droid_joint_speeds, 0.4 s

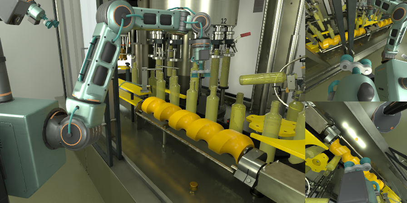R joints 165 11 -42 80 51 -82 70, 339 -598 506, -14 -6 -99, -30 95 -2, 40. L joints 146 30 102 86 59 -53 106, 381 19 692, 12 -79 -61, -99 -6 -11, 40. Torso joints 727. Camera -477 -585 666, 93 19 -31, 20 -98 0

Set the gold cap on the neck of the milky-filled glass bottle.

[0.18, 0.09, 0.15, 0.59, -0.43, 0.83, -0.34, 0.00, 0.00, 0.00, 0.01, 0.01, 0.00, 0.00, 0.01, 0.00, 0.001]
